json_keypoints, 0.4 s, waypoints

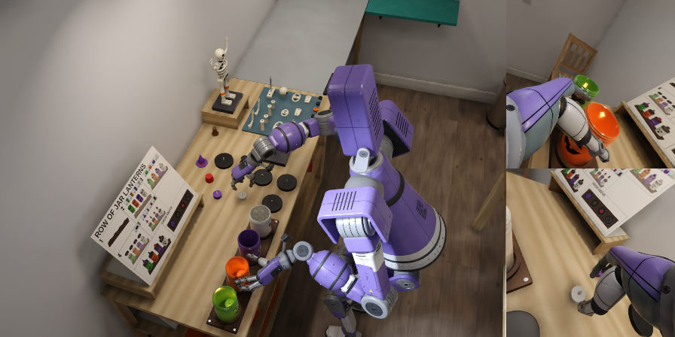R 550 -79 83, -1 0 -100, 84 54 -1, 33, tips 15 14 125, 15 80 126, 7 44 74, -10 40 66. L 401 298 126, 92 -2 -39, -2 -100 1, 96, tips 15 9 124, 21 -101 126, 3 -103 125, -12 -103 122. Base. Camera 54 939 1552, 26 -59 -77, -94 -34 -6
{"right": {"points": [551.1, -79.6, 202.7, 527.7, -93.6, 82.8, 572.5, -65.2, 82.5], "thumb": [15.4, 14.0, 124.5], "index": [15.1, 80.5, 125.7], "middle": [6.5, 43.7, 74.3], "ring": [-9.7, 40.4, 66.1]}, "left": {"points": [290.9, 299.9, 172.8, 400.5, 239.9, 126.5, 402.3, 355.9, 125.8], "thumb": [15.0, 9.4, 123.9], "index": [21.3, -101.4, 125.7], "middle": [3.4, -103.1, 125.4], "ring": [-12.4, -103.3, 121.9]}, "base": [0.0, 0.0, 0.000]}

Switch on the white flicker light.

{"right": {"points": [559.3, -74.8, 187.1, 536.1, -88.3, 67.2, 582.2, -62.2, 67.0], "thumb": [15.5, 13.8, 124.6], "index": [15.1, 80.6, 125.7], "middle": [6.5, 43.7, 74.4], "ring": [-9.8, 40.4, 65.6]}, "left": {"points": [290.3, 299.8, 172.4, 400.0, 239.8, 126.3, 401.8, 355.7, 125.6], "thumb": [15.0, 9.6, 124.2], "index": [21.4, -102.7, 125.2], "middle": [3.5, -103.2, 125.4]}, "base": [0.0, 0.1, 0.000]}
